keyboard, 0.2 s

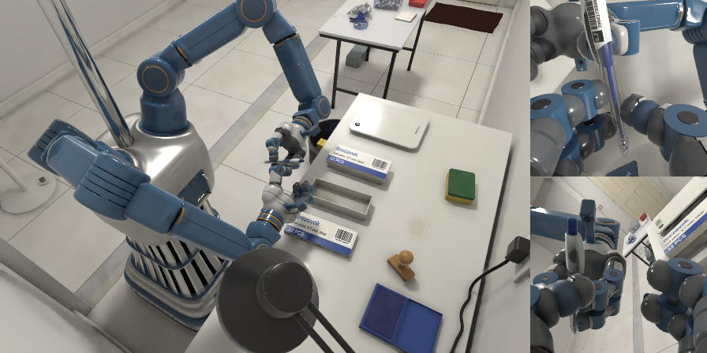R 23 650 540, 46 -5 89, 55 80 -24, 35, tips 0 -28 107, 15 29 110, -15 29 109. L -15 639 599, -50 1 -86, -52 -80 29, 4, tips 0 12 113, 14 -15 117, -16 -12 115. Camera 1584, -6 76 65, 100 7 0

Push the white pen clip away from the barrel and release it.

R> a7 r3 s8 x4 thumb 0 -1 1 L> x4
